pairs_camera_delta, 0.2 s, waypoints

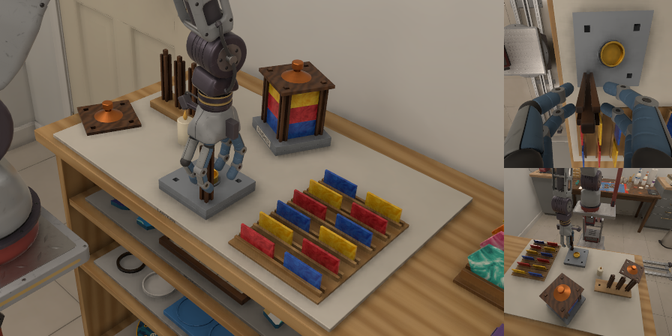R -72 12 1134, -6 82 57, 68 -39 62, 43, tips 18 -28 147, 18 31 146, -18 28 147, -18 -28 147. Camera 1624, 5 -82 -57

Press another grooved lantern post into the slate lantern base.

position x=+2 y=-43 z=-25 rotation rx=+0.0 ry=+0.0 rz=+0.0 grip=-3 thumb thumb_x=+0 thumb_y=+0 thumb_z=+0 index index_x=+0 index_y=-3 index_z=+0 middle middle_x=+0 middle_y=+0 middle_z=+0 ring ring_x=+0 ring_y=+0 ring_z=+0
